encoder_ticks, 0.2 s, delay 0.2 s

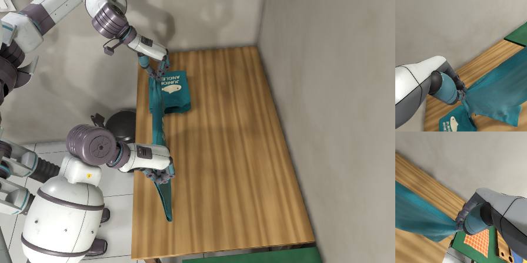R joints 86 65 -38 133 69 -96 52, 581 -269 403, -1 1 -100, 100 7 -1, 0, tips 22 49 154, 31 66 155, 6 62 153. L joints 121 58 -81 135 66 -86 74, 585 148 382, 2 -1 -100, -100 6 -2, 0, tips 20 -47 154, 30 -60 154, 6 -62 155. Torso joints 472. Base. Camera 684 -688 1181, 2 58 -81, 100 -9 -3
3027,2790,1620,3558,2833,954,2637,0,22,49,154,31,66,155,6,62,153,3420,2709,1124,3588,2800,1065,2887,0,20,-47,154,30,-60,154,6,-62,155,472,0,0,2048

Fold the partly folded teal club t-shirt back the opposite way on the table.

2997,2760,1584,3507,2756,993,2613,0,27,90,134,28,38,142,7,52,148,3375,2698,1087,3550,2695,1117,2891,0,26,-87,135,28,-35,141,7,-47,147,472,0,0,2048
